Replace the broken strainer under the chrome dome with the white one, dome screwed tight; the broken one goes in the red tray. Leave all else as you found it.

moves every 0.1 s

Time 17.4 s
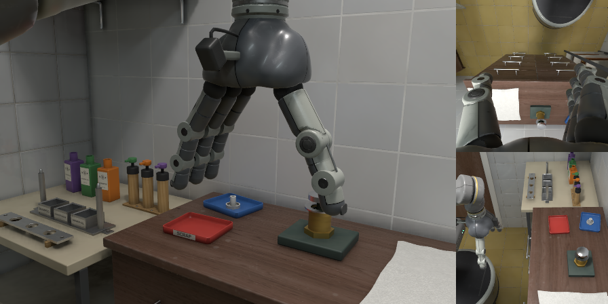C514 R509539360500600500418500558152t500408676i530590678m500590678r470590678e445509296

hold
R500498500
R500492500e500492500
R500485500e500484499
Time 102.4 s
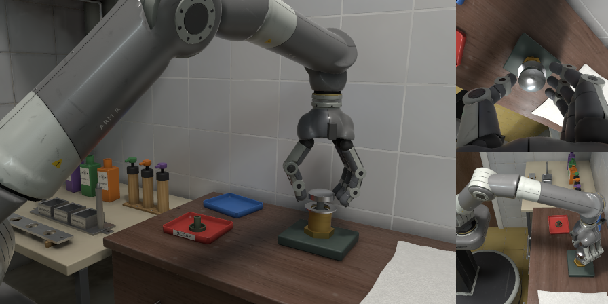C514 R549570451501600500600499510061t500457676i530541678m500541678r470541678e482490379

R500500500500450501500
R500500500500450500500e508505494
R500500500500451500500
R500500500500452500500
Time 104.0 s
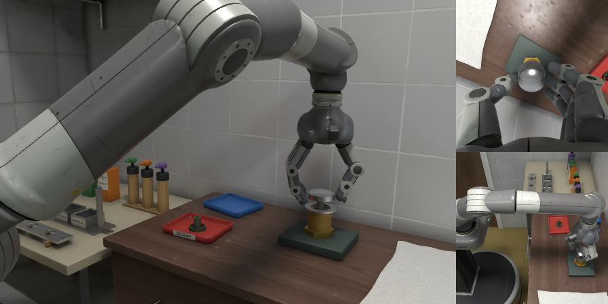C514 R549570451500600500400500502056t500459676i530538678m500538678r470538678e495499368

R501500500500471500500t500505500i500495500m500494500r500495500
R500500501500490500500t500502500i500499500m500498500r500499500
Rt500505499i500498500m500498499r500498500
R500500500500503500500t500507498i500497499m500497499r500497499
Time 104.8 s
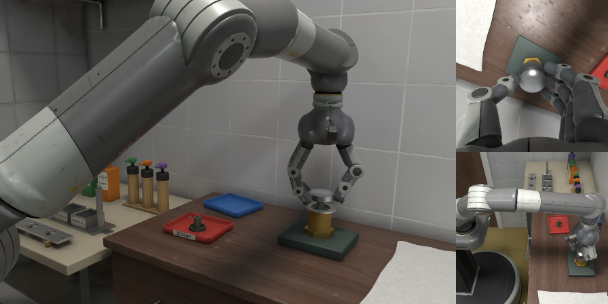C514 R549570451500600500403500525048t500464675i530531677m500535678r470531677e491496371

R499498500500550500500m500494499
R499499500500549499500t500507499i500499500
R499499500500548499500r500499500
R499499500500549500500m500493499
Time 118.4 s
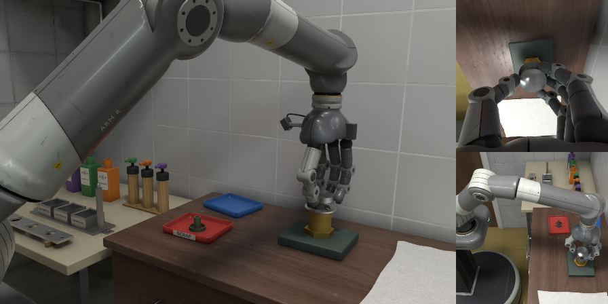C514 R549571451500600500573500569048t500465676i530521677m500537678r470520677e482490379

R501500501500550500500
R501500501500550499500e496498505
R502500501500549499500
R502500500500549500500
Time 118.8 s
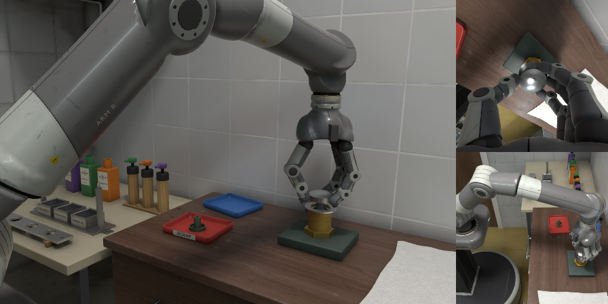C514 R548571451500600500600500499048t500465676i530521677m500537678r470520677e480489381

R502500500500538500500
R502500500500518499500
hold
hold
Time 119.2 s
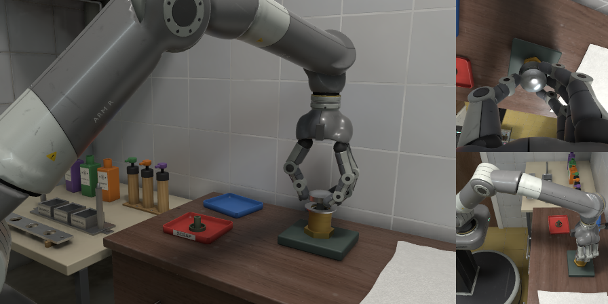C514 R548571451500600500594500465048t500466676i530520677m500537678r470521677e479488383

R502499499500508500500
R502499499500516500500
R502500499500519500500
R502499499500519499500
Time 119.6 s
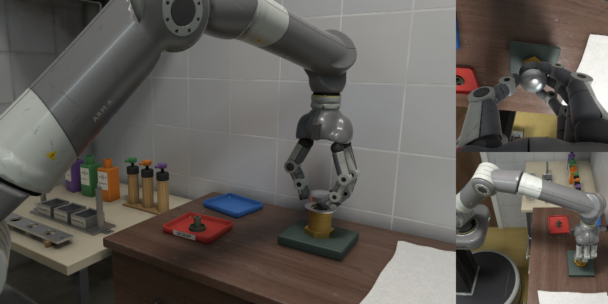C514 R548571451499600500586500449047t500466676i530519676m500537678r470521677e478488384

R502499498500519499500
R502499498500519500500i500501501m500487498
R502498497500519500500
R501498496500520500500i500505502r500495499
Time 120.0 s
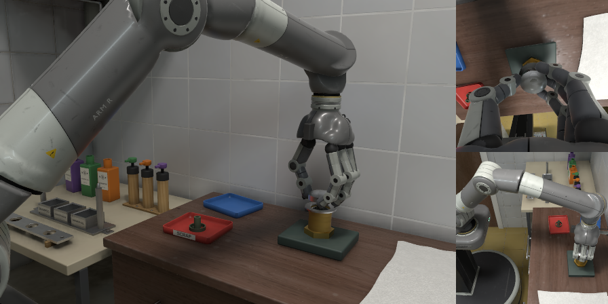C514 R549571452500600500569500428046t500467676i530514675m500536678r470523677e477488385

R501498496500520500500
R500498496500519500500i500509503r500492498e500499498
R501498497500515500500i500502501r500494498
R502498497500511500500i500498499r500496498
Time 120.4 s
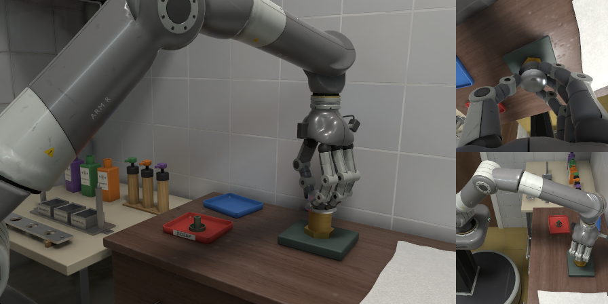C514 R548571452500600499549500413046t500467676i530521678m500536679r470519677e477488385

R502498498500508500500i500496498r500500499
R502498498501508500500
R500500500500500500500
hold
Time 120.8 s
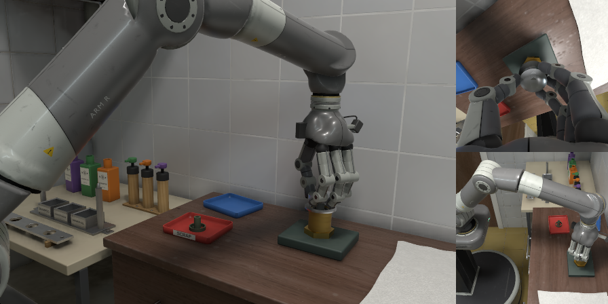C514 R548571452500600499545500411047t500467676i530520677m500537679r470519676e476488386

hold
hold
hold
R501500499500502500500
R501500499500509500500t500520493i500494498m500483496r500497499
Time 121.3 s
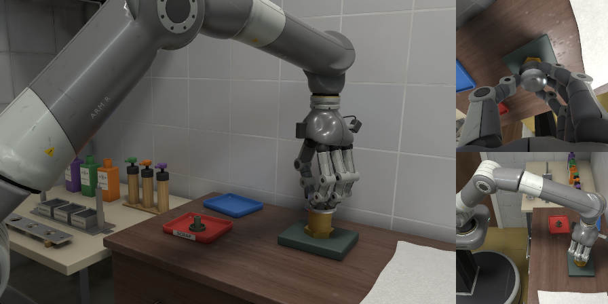C514 R548571452500600499545499411047t500467676i530521677m500537679r470519676e476488386

R501499499500515500500t500516495i500496498m500486497
R501499499500511500500t500505499i500499500m500495499r500499500
R501499498500506500500t500499500i500501500m500499500r500502500
Rt500497500i500503500m500501500r500503500
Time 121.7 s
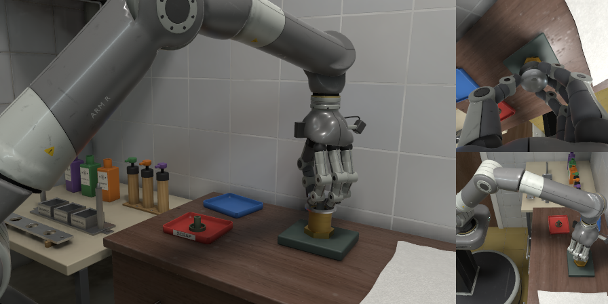C514 R548571452500600499534499406050t500466676i530519677m500539679r470519676e476488387

Rt500497500i500505500m500502500r500504500
Rt500497500i500507500m500504500r500505500
Rt500489500i500520501m500510500r500519502
Rt500488500i500524501m500507500r500519502
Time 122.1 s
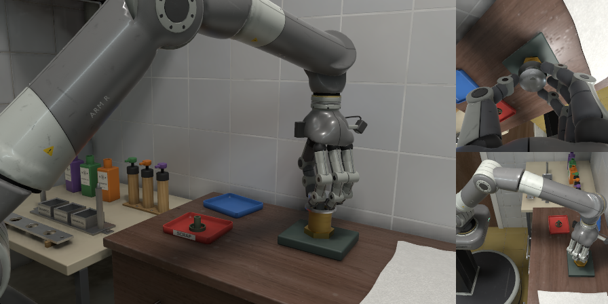C514 R548571451500600499532499405059t500461676i530528677m500543679r470526676e476488386

Rt500491500i500517501m500502500
Rt500498499i500506500m500496499
R500498500r500503500
R500488500t500502500
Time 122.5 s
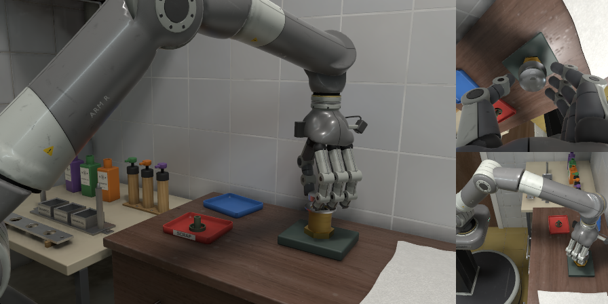C514 R548571451500600499532499405067t500454676i530543678m500544678r470541678e476488386

R499476500
R497467498
R493464495
R484468488
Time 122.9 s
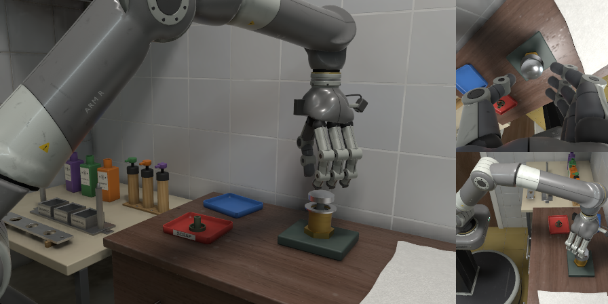C514 R547558450500600499532499405065t500455676i530543678m500543678r470542678e473485385

R474474481
R468482475
R466489473500500500500
R469493476
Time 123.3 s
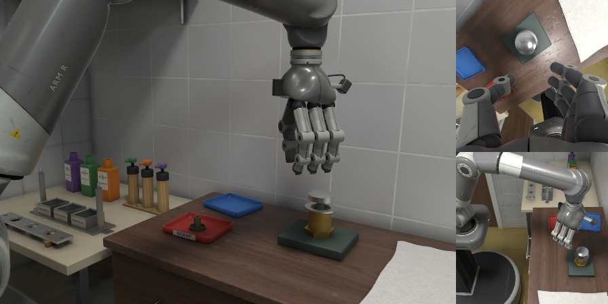C514 R534549440501600500532500405065t500455676i530543678m500543678r470542678e459474376

R474494480500500501500
R481496486
R487498490
R494499495
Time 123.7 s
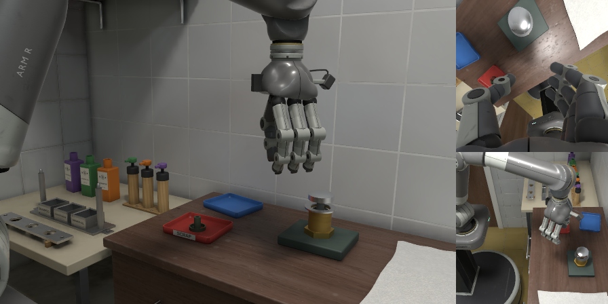C514 R525547433500600500532500405065t500455676i530543678m500543678r470542678e450470370

hold
hold
hold
hold
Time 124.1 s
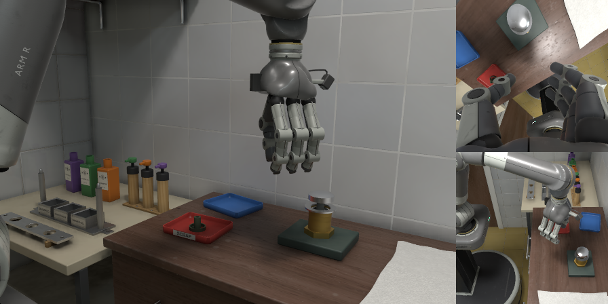C514 R525547433500600500532500405065t500455676i530543678m500543678r470542678e450470370

hold
hold
hold
hold
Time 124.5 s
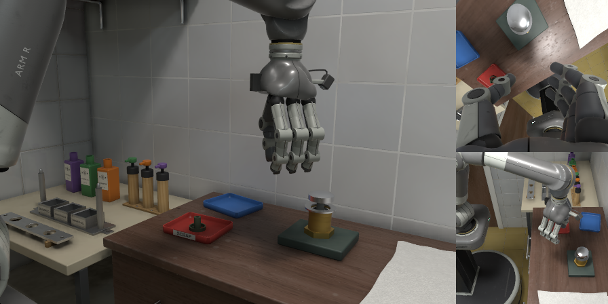C514 R525547433500600500532500405065t500455676i530543678m500543678r470542678e450470370

hold
hold
hold
hold
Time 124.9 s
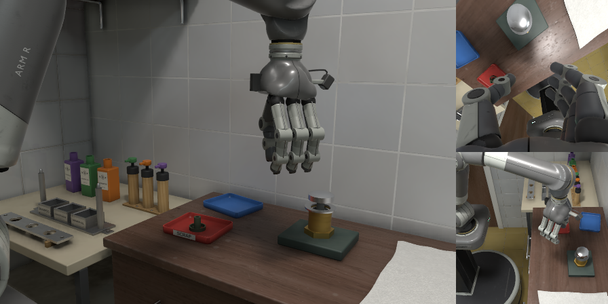C514 R525547433500600500532500405065t500455676i530543678m500543678r470542678e450470370

done
